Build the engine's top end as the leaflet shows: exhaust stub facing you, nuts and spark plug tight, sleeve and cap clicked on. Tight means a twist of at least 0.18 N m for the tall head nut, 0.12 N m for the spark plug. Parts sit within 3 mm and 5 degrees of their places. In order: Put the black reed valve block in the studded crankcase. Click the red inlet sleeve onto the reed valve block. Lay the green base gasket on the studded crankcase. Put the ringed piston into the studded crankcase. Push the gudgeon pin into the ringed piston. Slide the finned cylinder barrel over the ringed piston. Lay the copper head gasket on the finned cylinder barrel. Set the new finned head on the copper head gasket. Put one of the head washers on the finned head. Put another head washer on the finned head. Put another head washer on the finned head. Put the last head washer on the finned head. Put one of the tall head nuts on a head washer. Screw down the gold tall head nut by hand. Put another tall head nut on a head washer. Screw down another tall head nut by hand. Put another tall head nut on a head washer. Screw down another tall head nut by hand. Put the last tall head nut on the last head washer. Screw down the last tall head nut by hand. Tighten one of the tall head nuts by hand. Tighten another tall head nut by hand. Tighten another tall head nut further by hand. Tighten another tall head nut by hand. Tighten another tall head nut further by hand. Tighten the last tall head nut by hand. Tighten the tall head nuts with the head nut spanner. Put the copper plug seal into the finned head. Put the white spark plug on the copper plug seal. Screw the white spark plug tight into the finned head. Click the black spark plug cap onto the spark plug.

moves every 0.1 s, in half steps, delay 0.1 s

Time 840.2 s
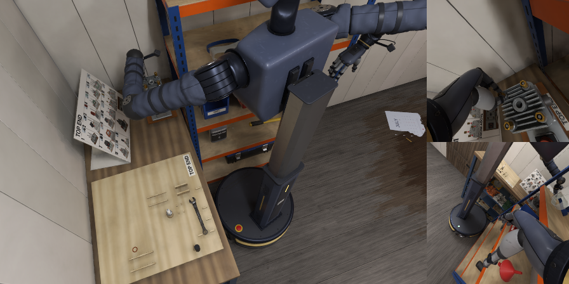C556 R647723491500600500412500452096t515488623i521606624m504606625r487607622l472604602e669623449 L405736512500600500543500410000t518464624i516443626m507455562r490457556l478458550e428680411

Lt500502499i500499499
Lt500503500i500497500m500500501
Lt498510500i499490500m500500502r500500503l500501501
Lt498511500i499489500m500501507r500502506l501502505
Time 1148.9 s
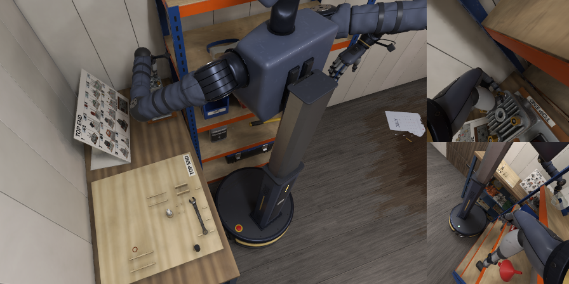C556 R647723491500600500412500452096t515488623i521606624m504606625r487607622l472604602e669623449 L420737517499600500514500401000t518463624i517442626m507454563r490458557l477458551e432686414

L502500501500514500500
L502500500500528498500t503465480i508536477r500499499
L502500500500532498500
L502500500500530500500
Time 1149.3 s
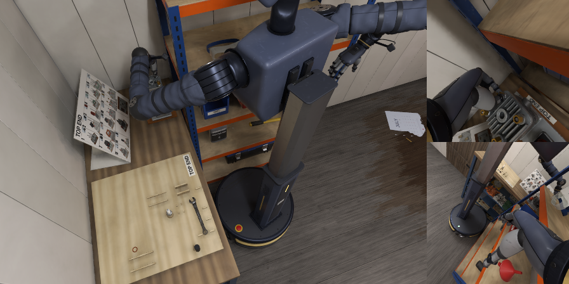C556 R647723491500600500412500452096t515488623i521606624m504606625r487607622l472604602e669623449 L420737517500600500501500400000t519460623i517445625m507454564r490458556l477458551e432686414

L504500499500520500500
hold
Lt499466481
hold
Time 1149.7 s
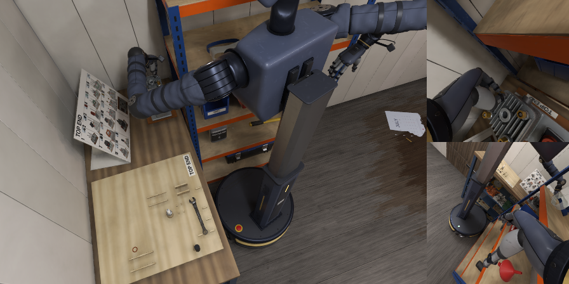C556 R647723491500600500412500452096t515488623i521606624m504606625r487607622l472604602e669623449 L420737517500600501489501401000t521461623i516444625m507454564r490457556l477458551e431684416

hold
Lt497465480i508539475
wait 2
L504502501498514500500
L504502501498528500500t499466481i508537477
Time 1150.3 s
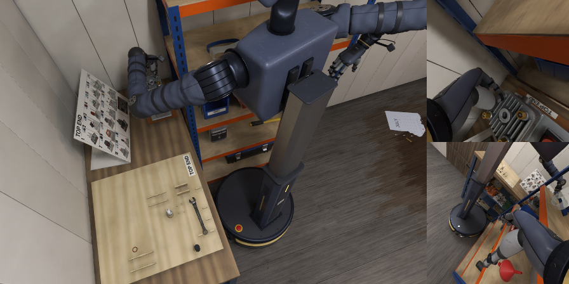C556 R647723491500600500412500452096t515488623i521606624m504606625r487607622l472604602e669623449 L420737517500600501488500401000t521459623i517445625m507454564r490457556l477458551e431685416

L506504501498532500500t500466481i508538476
L506502501500530500500
L506502501500520498500
Lt496468481
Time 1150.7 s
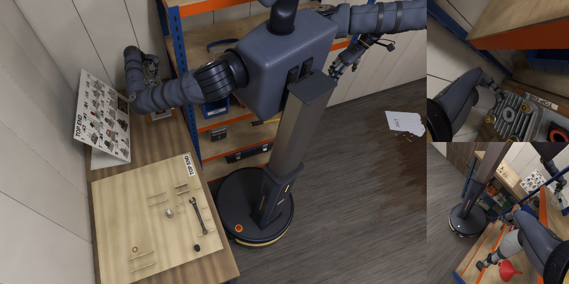C556 R647723491500600500412500452096t515488623i521606624m504606625r487607622l472604602e669623449 L420737517499600501467501406000t525458622i516445625m507454563r490457556l477458551e431683419

hold
hold
Lt493468481
hold
hold
L502498500500500500500t492467481i509540475
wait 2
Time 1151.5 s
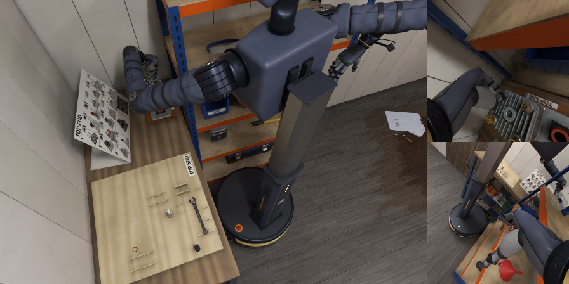C556 R647723491500600500412500452096t515488623i521606624m504606625r487607622l472604602e669623449 L420736517500600501465501406000t527459622i516443626m507454563r490457556l477458551e431683420

hold
L500500500500500500500
Lt490466481i509541474
hold
L502500500
L500500500500500500500t489466480i509542473
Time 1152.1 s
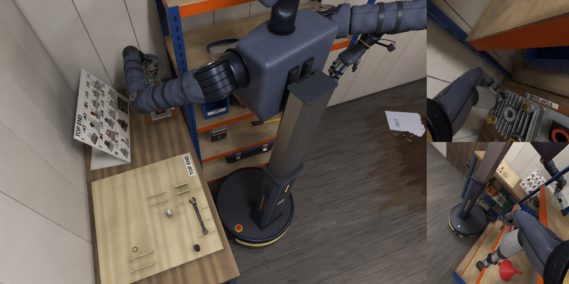C556 R647723491500600500412500452096t515488623i521606624m504606625r487607622l472604602e669623449 L420736517499600502465501406000t527460623i516443626m507454563r490457556l477458551e432683420

hold
Lt488465480
hold
Lt492470485i507536480
Lt495489496i503515495l501500500
Lt500501500i500499500m500500499l500500501
Lt499502500i499498500m501500500l500500501
Lt499503500i499497500m501500500l500500499
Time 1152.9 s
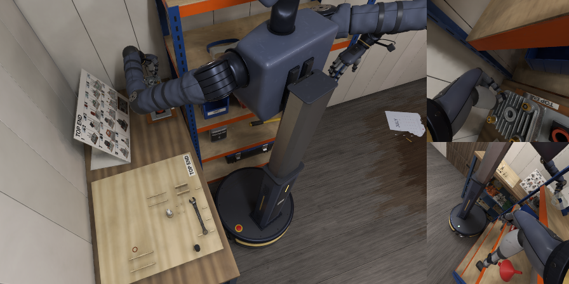C556 R647723491500600500412500452096t515488623i521606624m504606625r487607622l472604602e669623449 L419736517499600502465501406000t528461623i516441626m507454563r490457556l477458551e432683420

Lt499504500i500497499l500500499
Lt494512501i500490499m499500503r500501502l501500501
Lt491511501m499502506r500502506l501502505
Lt491508501i500494500m499501504r500501505l502502506
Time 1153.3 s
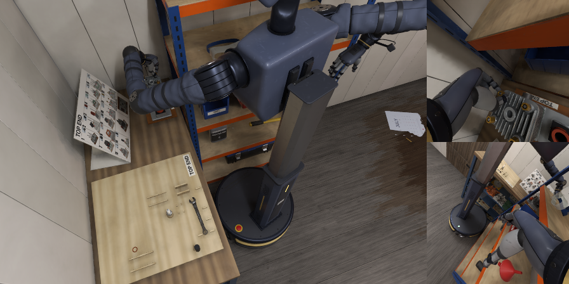C556 R647723491500600500412500452096t515488623i521606624m504606625r487607622l472604602e669623449 L420736517499600502465501406007t526467624i515436626m507454564r490457556l477458551e432683420

Lt494503500m499501507r500501503l501501503
Lt496501500r500502504l501501503
Lt498501500i500501500m500500502l501501503
Lm500500502r500501503
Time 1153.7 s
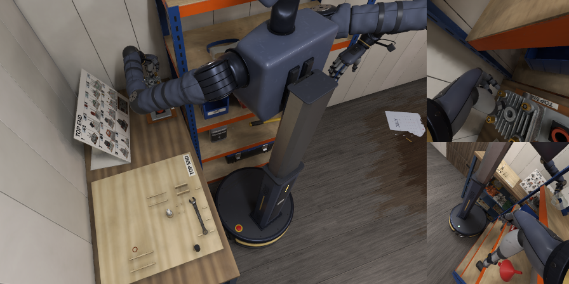C556 R647723491500600500412500452096t515488623i521606624m504606625r487607622l472604602e669623449 L420736517499600502465501406017t517475624i515430626m506456571r490459561l478460556e432683420

Ll500500502
Lr500499501
Lt499500500r500499501
hold
L502500500500500502500
L506502499502506510500
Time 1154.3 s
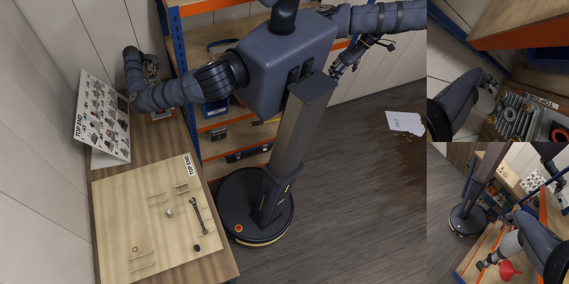C556 R647723491500600500412500452096t515488623i521606624m504606625r487607622l472604602e669623449 L420736517499600502465501406017t515476624i516431626m506456574r490460566l478461560e432683420

L509504496505512521500
L509504496510514526500
L507502494512516526500
L505500497514516525500
